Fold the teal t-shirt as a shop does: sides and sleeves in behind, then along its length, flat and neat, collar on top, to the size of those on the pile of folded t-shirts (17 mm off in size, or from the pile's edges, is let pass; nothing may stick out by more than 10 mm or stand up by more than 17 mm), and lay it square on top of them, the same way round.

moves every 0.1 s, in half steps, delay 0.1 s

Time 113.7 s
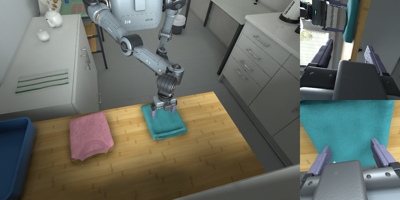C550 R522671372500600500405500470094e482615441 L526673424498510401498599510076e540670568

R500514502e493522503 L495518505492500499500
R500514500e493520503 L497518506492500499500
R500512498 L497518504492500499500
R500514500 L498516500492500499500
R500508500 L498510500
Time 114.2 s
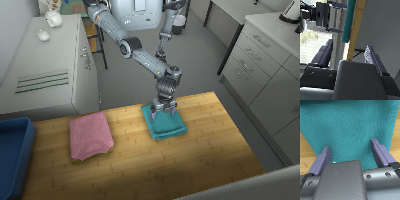C550 R522675372500600500405500470094e481620441 L525678425498502400499600502076e541670569

L500504500
hold
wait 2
R500504500 L500500500
hold
R500504500500494500500
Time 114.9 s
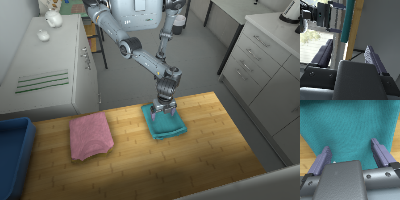C550 R522676372500600500405500470094e481620441 L525679425498500400500600500076e542670569

R498502500500488500500
R498502500500486500500
R500504498500486500500
R500504498500486500500
R498502498500484500500
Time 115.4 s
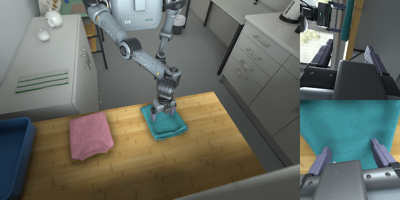C550 R522676372500600500408500461094e480621441 L525679425498500400500600500076e542670569

R498502498500484500500
R501502496500484500500
R501502496500482500500
R501502494500480500500
R501502494500480500500
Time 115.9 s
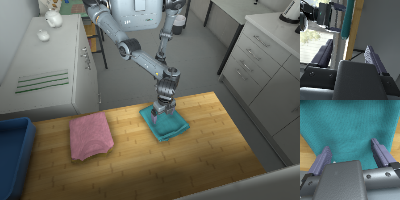C550 R522676371500600500415500447094e480622441 L525679425498500400500600500076e542670569

R501502494500478500500
R501502492500476500500
R501502492500476500500
R501502492500474500500
R499502492500474500500
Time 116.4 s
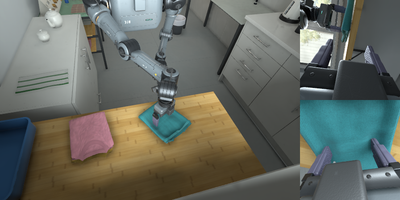C550 R522676369500600500428500431094e479622441 L525679425498500400500600500076e542670569

R499502492500472500500
R499502492500470500500
R501502496500468500500
R498502498500468500500
R498502500500466500500
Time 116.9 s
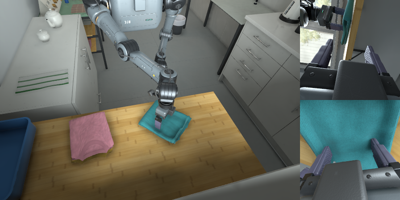C550 R522676367500600500449500414094e478623440 L525679425498500400500600500076e542670569

R498502500500468500500
R500504502500480500500
hold
hold
hold
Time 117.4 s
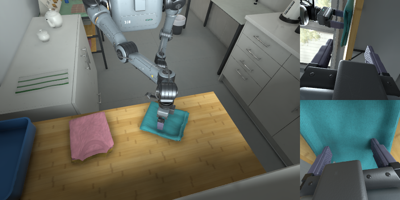C550 R522676367500600500468500405094e476626440 L525679425498500400500600500076e542670569

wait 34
R500502500500490500500
R500502500500480500500
R498502502500476500500
R498502502500476500500
R498504502500476500500
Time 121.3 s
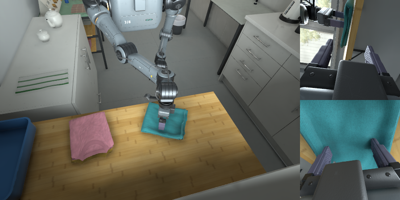C550 R522676367500600500481500402094e475627440 L525679425498500400500600500076e542670569

R500502500500476500500
R500502500500474500500
R500502500500474500500
R500504502500472500500
R500504502500470500500
